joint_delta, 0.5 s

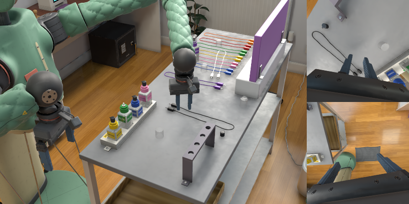R joints 110 82 -85 128 107 -107 49, 523 -444 287, 0 0 -100, 0 -100 0, 110. L joints 108 36 -110 108 101 -77 1, 733 86 111, -1 0 -100, -92 -39 1, 33. Torso joints 569. Base. Camera 1051 -1091 998, -29 76 -58, 95 32 -4

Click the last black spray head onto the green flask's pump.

R500500500501500500501500 L430440513319481503059500 B500500500
